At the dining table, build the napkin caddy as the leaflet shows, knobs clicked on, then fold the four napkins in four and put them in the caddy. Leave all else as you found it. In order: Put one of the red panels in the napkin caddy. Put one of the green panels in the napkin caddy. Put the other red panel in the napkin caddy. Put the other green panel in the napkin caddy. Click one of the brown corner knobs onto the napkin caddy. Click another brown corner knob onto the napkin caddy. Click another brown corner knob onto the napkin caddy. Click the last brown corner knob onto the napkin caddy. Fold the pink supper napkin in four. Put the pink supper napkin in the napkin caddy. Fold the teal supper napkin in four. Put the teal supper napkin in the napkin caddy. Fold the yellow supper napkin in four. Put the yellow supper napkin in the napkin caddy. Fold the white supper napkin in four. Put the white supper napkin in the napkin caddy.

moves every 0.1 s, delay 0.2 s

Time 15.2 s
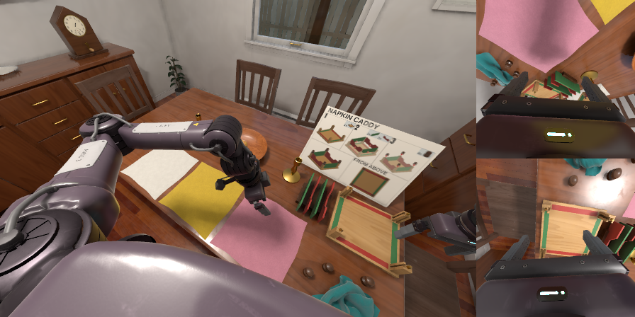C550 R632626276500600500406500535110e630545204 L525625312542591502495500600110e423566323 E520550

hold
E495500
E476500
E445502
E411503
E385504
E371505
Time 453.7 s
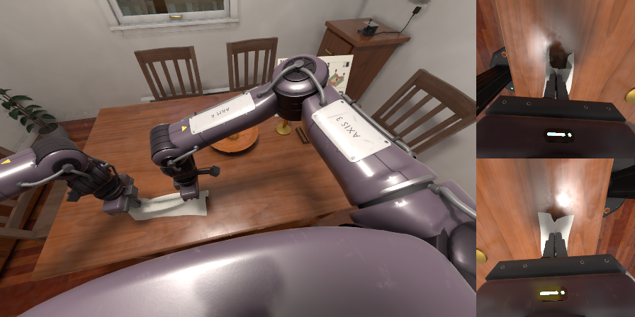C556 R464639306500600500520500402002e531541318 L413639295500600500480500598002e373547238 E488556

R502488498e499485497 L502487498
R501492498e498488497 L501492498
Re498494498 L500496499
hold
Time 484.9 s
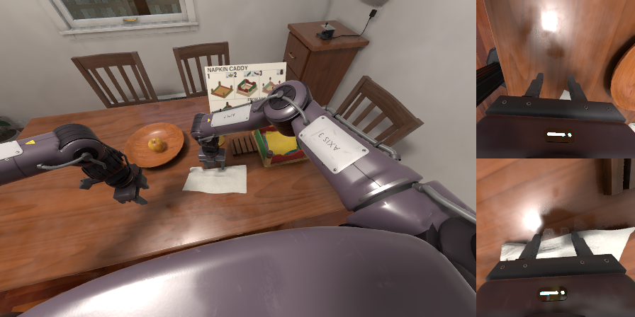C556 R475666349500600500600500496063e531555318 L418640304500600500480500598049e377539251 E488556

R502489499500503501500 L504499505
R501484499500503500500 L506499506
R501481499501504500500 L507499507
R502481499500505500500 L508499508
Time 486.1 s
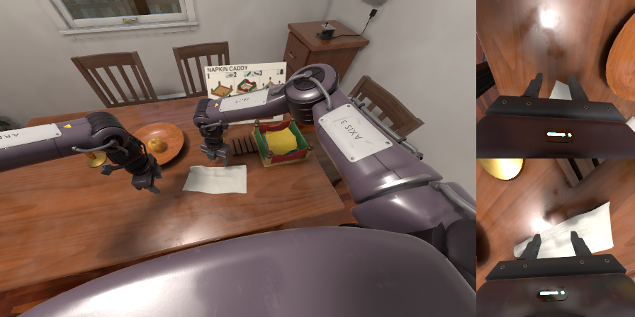C556 R481654348500600500591500458061e542549321 L427642316500600499484501599052e384539266 E488556

R512499499500516501500 L512501511501502500500
R512499499500516500500 L512502511500502500500
R512499499500515500500 L512502512500502500500e513499516
R512499499500515500496 L512502512500503500500
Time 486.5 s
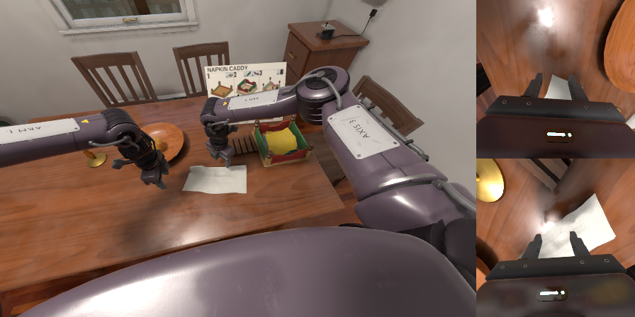C556 R485654348500600501578501437057e547551322 L432643321500600500488500599052e388540272 E488556

R512499498499516500500 L512502511
R512499499500516500500 L513502511501502500500
R512499499500516500500 L512502511501503500500
R512499499500516500497e509502500 L512502511500503500503
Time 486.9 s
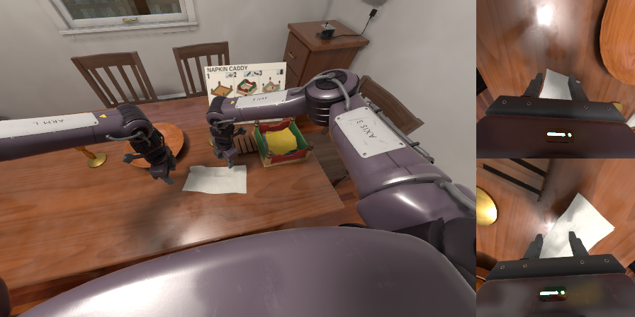C556 R490654348500600500560500420053e553552323 L437644327500600500491500600052e394540277 E488556

R512499499500516500500e509502500 L512502511500502500500
R512499499500515500500e509503500 L512502511500502500500
R512499499500515500500e508501500 L512502511500502500500
R511499498500516500497e509502499 L512501511500502500500
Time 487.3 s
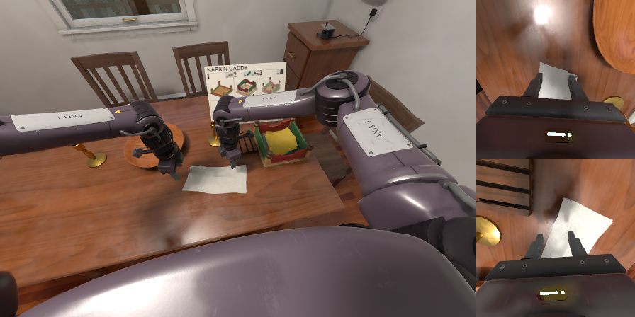C556 R495653348500600500539500408050e558553323 L442645332500600500495500600052e399541282 E488556

R511499499500516500500 L511502511500502500500
R511500498500516501500 L511502511501503500500
R511500499500515500500 L511502510501503500500
R510499499500513500500 L510501509500502500500
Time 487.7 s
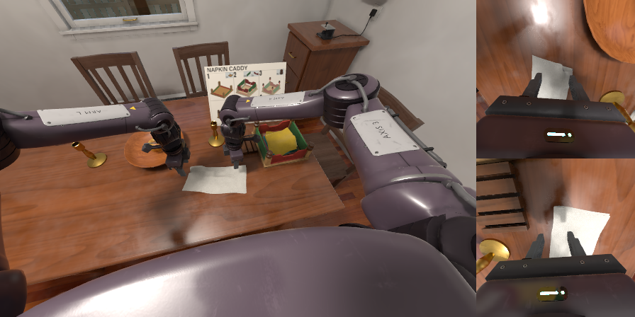C556 R500653347499600500515501401047e563554322 L447647337500600500499500600055e405542287 E488556

R507499499500510500500 L507501507
R505499498500506500497 L505500504500501500500
R502499499500503500500
hold
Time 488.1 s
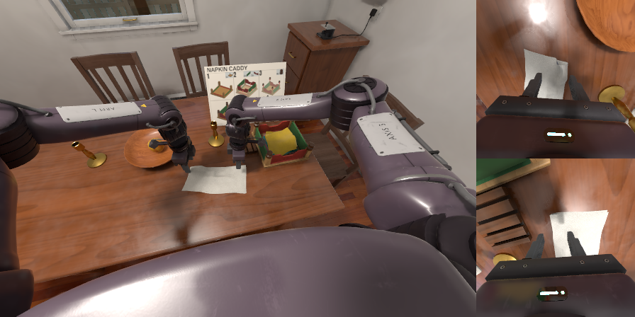C556 R503653347499600500500500400047e567555322 L450648341500600499501501600055e409543289 E488556

hold
hold
L500500499
hold
hold
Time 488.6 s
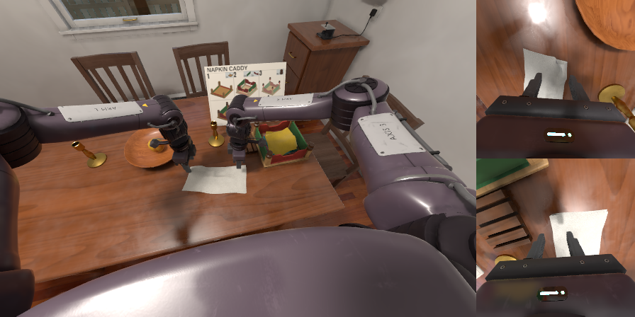C556 R503653347499600500499500400044e567555322 L450648341500600500501500600055e409543289 E488556

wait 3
R500499498
hold
R500500499
hold
hold
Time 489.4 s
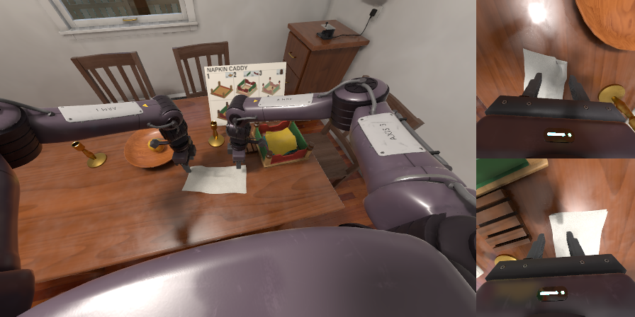C556 R503653347499600500499500400044e567555322 L450648341500600500501500600055e409543289 E488556

R499499499500498500500 L498498498
R497499499500495500503 L496498496500499500500
R495499499500490500500 L493497493500497500500
R493499498500487500504 L491497491501496500500
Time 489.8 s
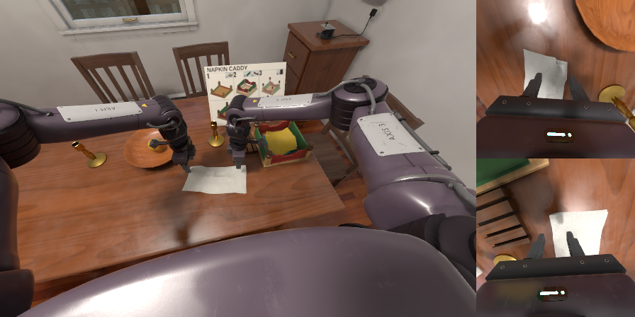C556 R502653347499600500503500400044e566555322 L449647340500600500501500600055e408543289 E488556

R492499498500485500500 L489496490501496500500
R491499499500484500505 L488496489500496500497
R491499499500483500500 L488496489500496500500
R491499499500483500500 L488496489500495501500
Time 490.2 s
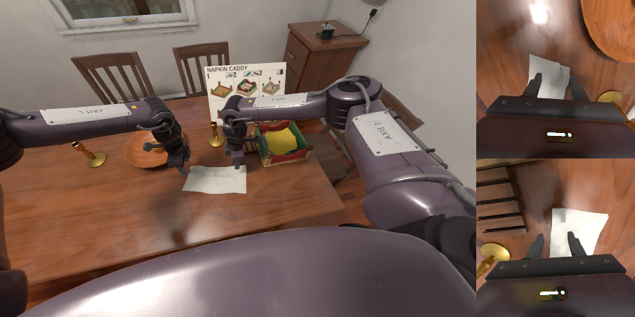C556 R499653347499600500525500403049e562554322 L445646337500600500495500600055e402542285 E488556

R492499499500484500500e486495501 L488496489500495501500e492496493
R492499499500484500504 L489496489500496500500e493494493
R492500499501483500500 L489495489500496500500e490498491
R492500499501483500500 L488495489500496500500e489500490
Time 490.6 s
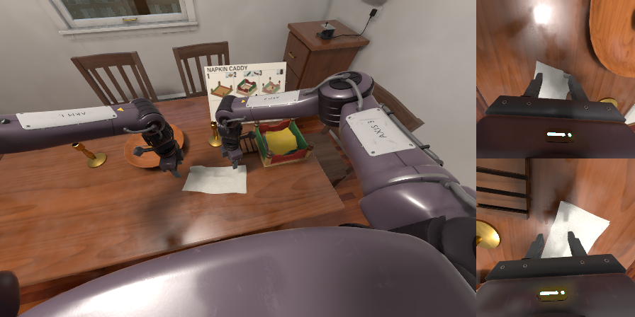C556 R495653347500600499549500413053e557552323 L439644332500600500488500599052e398540281 E488556

R491500499500484500500 L489496489500496500497
R491500499500484500500 L490497489500496500497
R492501499500484500500 L490497488500497500500
R492501499500483500504 L490497487
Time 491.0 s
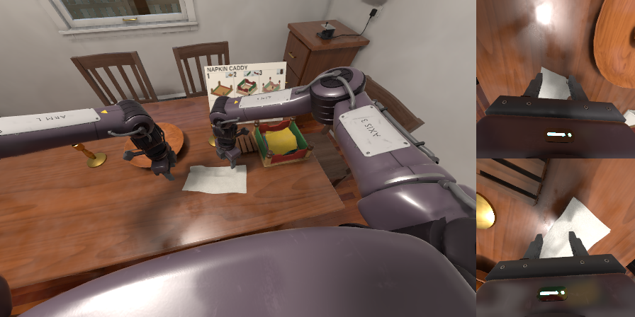C556 R491653347500600500569500428053e553551323 L434643328500600501481499598052e392540276 E488556

R492502499500483500500 L491497486
R492502498500484500505 L492497486
R492502499500484500500 L492497486
R492502499500484500500 L492497486
